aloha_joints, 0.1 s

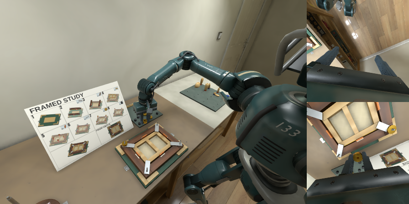R joints 105 48 -113 98 -82 77 -70, 481 -248 927, 0 -1 -100, 90 45 0, 26. L joints -19 123 29 123 120 -79 44, 349 290 1056, 0 0 -100, 0 100 0, 110. Torso joints 376. Base. Camera 482 296 1432, -6 -82 -57, -100 3 6
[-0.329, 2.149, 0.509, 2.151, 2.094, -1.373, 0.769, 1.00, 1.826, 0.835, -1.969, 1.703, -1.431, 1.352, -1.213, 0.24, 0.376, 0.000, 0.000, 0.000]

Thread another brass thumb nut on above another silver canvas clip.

[-0.330, 2.149, 0.509, 2.151, 2.094, -1.372, 0.768, 1.00, 1.803, 0.746, -1.921, 1.716, -1.431, 1.365, -1.501, 0.14, 0.377, 0.000, 0.000, 0.000]
